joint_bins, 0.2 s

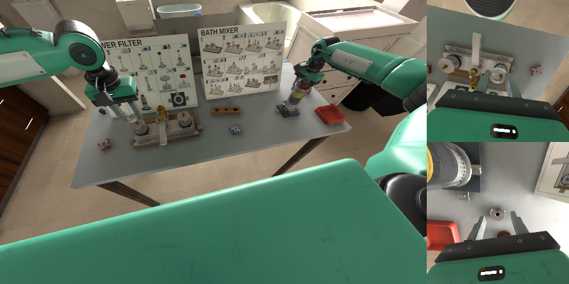R joints 89 67 -98 72 -88 81 -99, 617 -597 36, 0 0 -100, 97 25 0, 58. L joints 108 44 -99 117 102 -87 72, 499 167 175, 1 0 -100, 0 100 0, 36. Torso joints 598. Base. Camera 122 -18 525, 52 -13 -85, -24 -97 0

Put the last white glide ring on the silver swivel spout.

128 128 128 128 128 128 128 134 128 106 127 110 131 131 131 62 127 128 128 128
